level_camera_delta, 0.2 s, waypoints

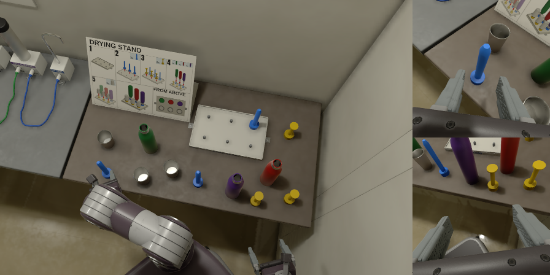R 216 1204 99, -17 67 72, 97 0 23, 94. L -337 1258 343, -29 66 69, 92 1 38, 50. Base. Camera 2193, 2 93 37, 100 -2 0

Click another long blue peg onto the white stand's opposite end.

R500500500 L498501501500500500501 B500500500
